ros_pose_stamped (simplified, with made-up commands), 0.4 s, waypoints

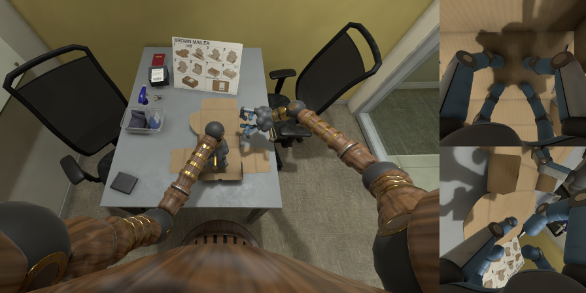R 691 -111 126, 13 76 -64, 29 59 76, 15, tips 0 0 179, 35 0 132, 0 34 132, -34 0 132. L 541 29 20, 0 0 -100, -72 70 0, 55, tips 0 38 178, 39 4 177, 0 -37 178, -38 0 178. Base. Head 1 62. Camera 99 -1 1005, 47 1 -89, 2 -100 0
right_pose: {position: {x: 0.6905, y: -0.1107, z: 0.1263}, orientation: {x: -0.161, y: -0.891, z: -0.424, w: 0.002}}
right_gripper: {position: 0.0152}
right_thumb: {thumb_x: 0.0000, thumb_y: -0.0005, thumb_z: 0.1790}
right_index: {index_x: 0.0346, index_y: 0.0002, index_z: 0.1321}
right_middle: {middle_x: 0.0000, middle_y: 0.0344, middle_z: 0.1320}
right_ring: {ring_x: -0.0343, ring_y: 0.0001, ring_z: 0.1320}
left_pose: {position: {x: 0.5408, y: 0.0293, z: 0.0199}, orientation: {x: -0.390, y: 0.921, z: 0.001, w: 0.001}}
left_gripper: {position: 0.0550}
left_thumb: {thumb_x: 0.0000, thumb_y: 0.0376, thumb_z: 0.1778}
left_index: {index_x: 0.0387, index_y: 0.0038, index_z: 0.1774}
left_middle: {middle_x: 0.0002, middle_y: -0.0370, middle_z: 0.1777}
left_ring: {ring_x: -0.0376, ring_y: 0.0004, ring_z: 0.1777}
base: {forward: 0.0000, left: 0.0000, turn_left: 0.000}
head: {pan: 0.018, tilt: 1.084}

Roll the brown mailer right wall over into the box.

right_pose: {position: {x: 0.6972, y: -0.1023, z: 0.1003}, orientation: {x: -0.090, y: -0.902, z: -0.422, w: 0.003}}
right_index: {index_x: 0.0347, index_y: 0.0002, index_z: 0.1320}
right_middle: {middle_x: 0.0000, middle_y: 0.0346, middle_z: 0.1326}
right_ring: {ring_x: -0.0344, ring_y: 0.0001, ring_z: 0.1319}
left_pose: {position: {x: 0.5378, y: 0.0301, z: 0.0106}, orientation: {x: -0.393, y: 0.920, z: 0.000, w: 0.000}}
left_gripper: {position: 0.0549}
left_thumb: {thumb_x: 0.0000, thumb_y: 0.0375, thumb_z: 0.1789}
left_index: {index_x: 0.0370, index_y: -0.0003, index_z: 0.1793}
left_middle: {middle_x: 0.0002, middle_y: -0.0368, middle_z: 0.1793}
left_ring: {ring_x: -0.0369, ring_y: -0.0001, ring_z: 0.1795}
base: {forward: -0.0001, left: 0.0003, turn_left: 0.001}
head: {pan: 0.033, tilt: 1.084}
